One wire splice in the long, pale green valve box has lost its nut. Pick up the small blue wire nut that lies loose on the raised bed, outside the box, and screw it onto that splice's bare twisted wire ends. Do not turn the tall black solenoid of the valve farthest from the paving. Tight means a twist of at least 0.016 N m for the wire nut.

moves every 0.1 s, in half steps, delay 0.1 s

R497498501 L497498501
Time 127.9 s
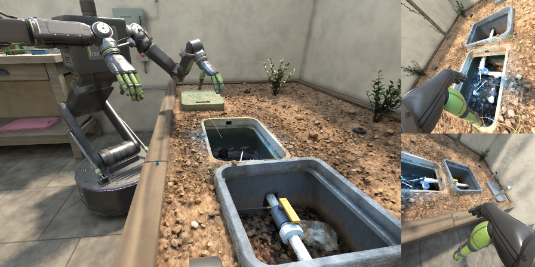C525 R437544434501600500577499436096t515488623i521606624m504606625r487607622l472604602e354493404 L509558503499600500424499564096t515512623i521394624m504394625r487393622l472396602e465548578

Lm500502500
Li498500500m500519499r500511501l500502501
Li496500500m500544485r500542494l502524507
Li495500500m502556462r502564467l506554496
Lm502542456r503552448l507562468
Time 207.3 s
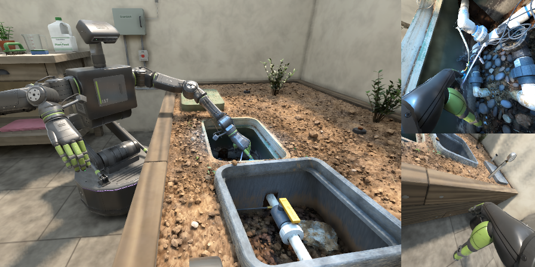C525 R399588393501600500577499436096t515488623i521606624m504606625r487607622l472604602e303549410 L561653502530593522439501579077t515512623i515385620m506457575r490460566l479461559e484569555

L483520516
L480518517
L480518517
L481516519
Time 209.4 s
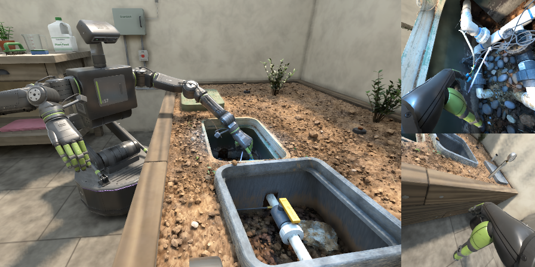C525 R399588393501600500577499436096t515488623i521606624m504606625r487607622l472604602e303549410 L562648500528593524439498579070t515512623i521399625m506457575r490460566l479461559e484568552

L503516504i499508501
L502520505i499506501
L495522509
L491518513i499506501
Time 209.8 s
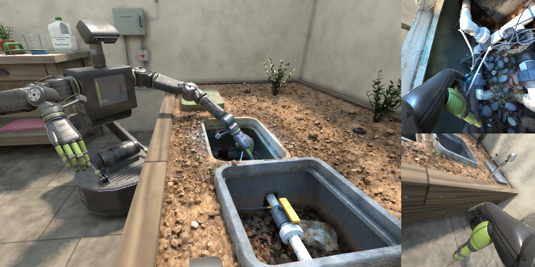C525 R399588393501600500577499436096t515488623i521606624m504606625r487607622l472604602e303549410 L563650499528593524439498580068t515512623i518402626m506457575r490460566l479461559e483571550

L486518518504500502500
L483520520506498506500i500509502
L479520523510498507500
L478522525511498508500
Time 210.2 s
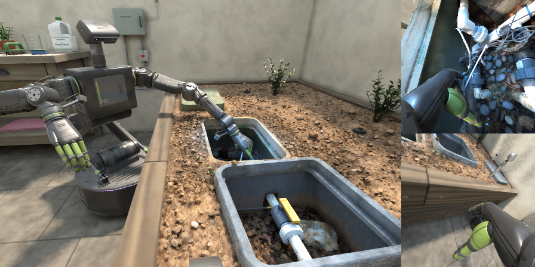C525 R399588393501600500577499436096t515488623i521606624m504606625r487607622l472604602e303549410 L562652500528593524439498579072t515512623i514395623m506457575r490460566l479461559e483571552

L477524526511498510500
R500498500 L476524528511498510500
L477524526i506523508e502494508
L478522525510500507500
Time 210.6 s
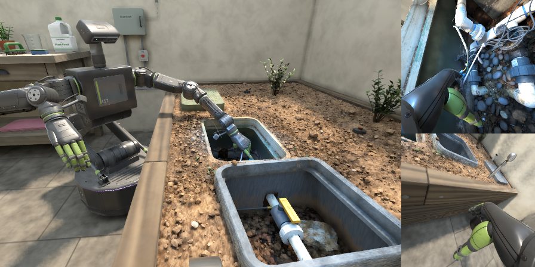C525 R399588393501600500577499436096t515488623i521606624m504606625r487607622l472604602e303549410 L559652502525593527438494578078t515512623i511383618m506457575r490460566l479461559e484569554

L479518523i509528511
L480518521
L481516519i510530512
L481514519
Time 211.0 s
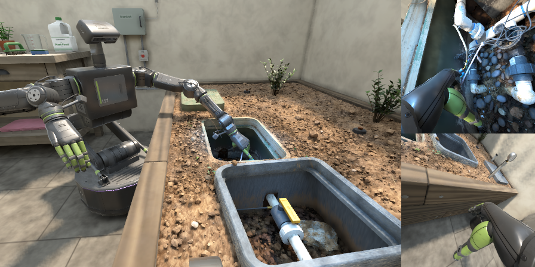C525 R399588393501600500577499436096t515488623i521606624m504606625r487607622l472604602e303548410 L558652503524593528437493577080t515512623i511378615m506457575r490460566l479461559e485567555

Li510531513
hold
hold
L488514510i509533513
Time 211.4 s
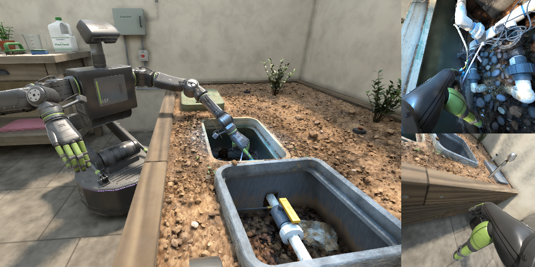C525 R399588393501600500577499436096t515488623i521606624m504606625r487607622l472604602e303548410 L558651504523593528436493577081t515512623i513376614m506457575r490460566l479461559e485566555

L494508503505506503500
R501498503 L498504499502506501500i508532513
L500498496500506500500
L502494492501506498500
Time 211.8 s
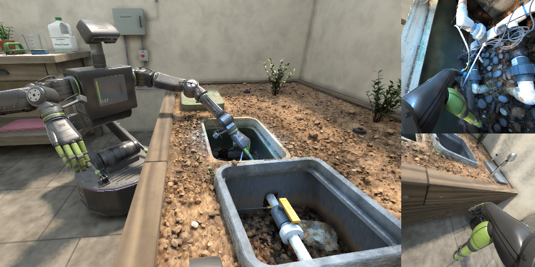C525 R399588393501600500577499436096t515488623i521606624m504606625r487607622l472604602e303548410 L559650503525593527437494577078t515512623i517382618m506457575r490460566l479461559e484567554

L504492493501506498500
L503492495499506497500
L500490496i504517504
L495484497i501514503
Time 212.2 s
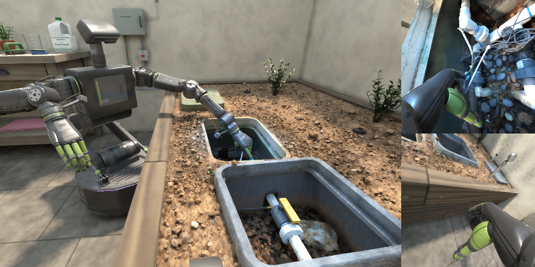C525 R399588393500600500577499436096t515488623i521606624m504606625r487607622l472604602e303548410 L562649501527593526438496579072t515512623i520394624m506457575r490460566l479461559e484568553

L491478500500502500500i500513503
L492470502i498509502
L494454499i498502500
L492432494497500501500i496490498e508446523
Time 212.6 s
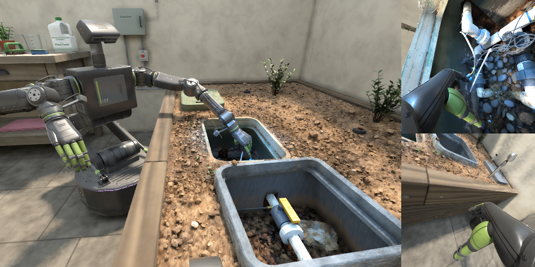C525 R399588393501600500577499436096t515488623i521606624m504606625r487607622l472604602e303548410 L561645500528593525439497579065t515512623i521408627m506457575r490460566l479461559e485564555

L488414493496500503500i496487497e510442528
L484404492495498504500e506442532
L481404492494496506500i498495498e502446530
L479404493494496506500i499498499e499450531
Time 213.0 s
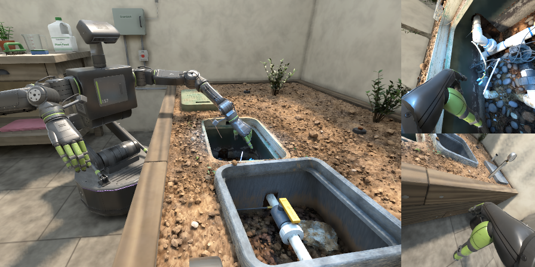C525 R399588393501600500577499436096t515488623i521606624m504606625r487607622l472604602e303549410 L558628498526594523439498579071t515512623i516396625m506457575r490460566l479461559e487553561

L477406492494496508500e498454526
L475404491491494509500e497456523
L477404492491494509500e496460520
L479416493494496508500e494466515
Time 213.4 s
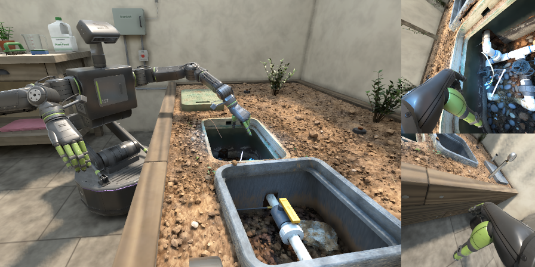C525 R399588393500600500577499436096t515488623i521606624m504606625r487607622l472604602e303549410 L553607496521596519436499577071t515512623i515397625m506457575r490460566l479461559e486542567

L484432496494496506500e494472511
L486448497495496504500
L490462497496498503500
L496480500
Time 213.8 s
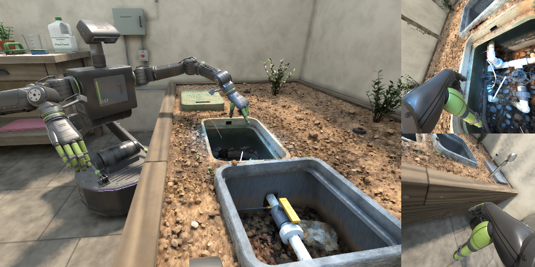C525 R399588393501600500577499436096t515488623i521606624m504606625r487607622l472604602e303549410 L549592495516598515434499575071t515512623i515398625m506457575r490460566l479461559e485536570

L500492500
hold
hold
hold
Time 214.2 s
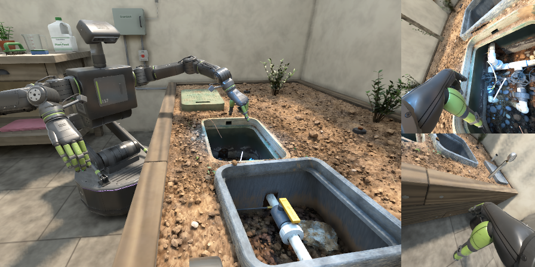C525 R399588393501600500577499436096t515488623i521606624m504606625r487607622l472604602e303549410 L549590494515598514434500575071t515512623i515398625m506457575r490460566l479461559e485535570

hold
hold
hold
hold
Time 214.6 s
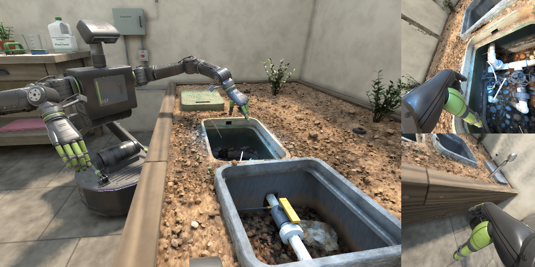C525 R399588393501600500577499436096t515488623i521606624m504606625r487607622l472604602e303549410 L549590494515598514434499575071t515512623i515398625m506457575r490460566l479461559e485535570

hold
hold
hold
hold
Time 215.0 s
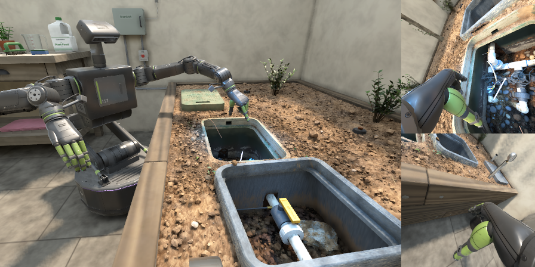C525 R399588393501600500577499436096t515488623i521606624m504606625r487607622l472604602e303549410 L549590494515598514434499575071t515512623i515398625m506457575r490460566l479461559e485535570

done
